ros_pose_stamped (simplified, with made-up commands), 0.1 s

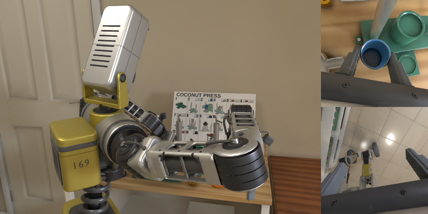R 330 -270 215, 0 0 -100, -7 -100 0, 110. L 401 282 101, 57 31 -76, 48 -87 0, 49. Base. Camera -223 -931 720, 41 86 -30, 90 -44 -3
right_pose: {position: {x: 0.3296, y: -0.2699, z: 0.2148}, orientation: {x: -0.999, y: 0.037, z: 0.000, w: 0.000}}
right_gripper: {position: 0.1100}
left_pose: {position: {x: 0.4015, y: 0.2815, z: 0.1007}, orientation: {x: -0.907, y: -0.235, z: -0.338, w: 0.085}}
left_gripper: {position: 0.0490}
base: {forward: 0.0000, left: 0.0000, turn_left: 0.000}

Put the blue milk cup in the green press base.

right_pose: {position: {x: 0.3296, y: -0.2700, z: 0.2144}, orientation: {x: -0.999, y: 0.037, z: 0.000, w: 0.001}}
left_pose: {position: {x: 0.4272, y: 0.2291, z: 0.0947}, orientation: {x: -0.908, y: -0.236, z: -0.337, w: 0.085}}
left_gripper: {position: 0.0450}
